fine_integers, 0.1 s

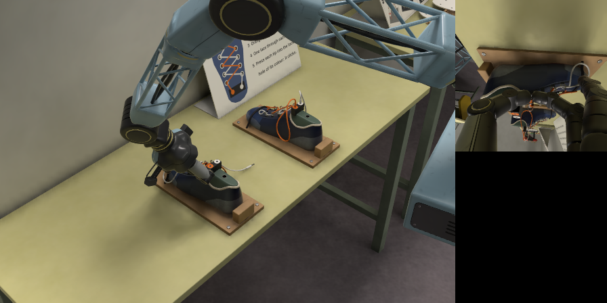R 713 61 99, -17 -48 -86, 97 -23 -6, 0, tips 0 -12 159, 30 98 175, 0 11 161, -30 101 174. Base. Camera 59 969 1087, 41 -66 -63, -86 -52 -2
71254,6093,9938,21767,17411,-6461,0,0,-1218,15895,3034,9775,17493,0,1097,16143,-3034,10139,17351,0,0,0

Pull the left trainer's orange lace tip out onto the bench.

71453,8063,9907,21878,17573,-6151,0,0,480,14561,3034,9451,17574,0,-1834,13976,-3034,9767,17537,2,0,8
